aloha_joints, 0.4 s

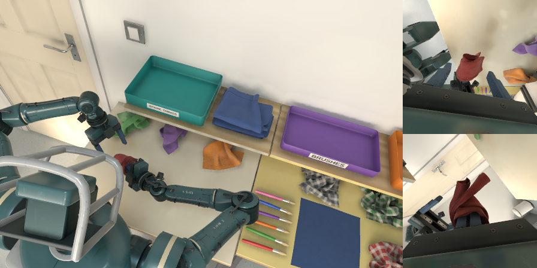R joints 78 31 -107 123 -27 -26 -145, 378 109 208, 34 92 -17, -44 0 -90, 4. L joints 100 51 -88 111 116 -84 130, 395 140 264, -13 -34 -93, 94 -35 0, 82. Torso joints 325. Base. Camera -83 -305 1167, 59 14 -80, 33 -94 7
[1.749, 0.893, -1.535, 1.933, 2.019, -1.458, 2.271, 0.75, 1.369, 0.548, -1.868, 2.150, -0.465, -0.451, -2.537, 0.03, 0.325, 0.000, 0.000, 0.000]

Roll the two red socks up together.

[1.646, 0.964, -1.513, 1.897, 2.090, -1.385, 2.135, 0.75, 1.680, 0.437, -2.046, 2.166, -0.114, -0.484, -2.569, 0.00, 0.325, 0.000, 0.000, 0.000]
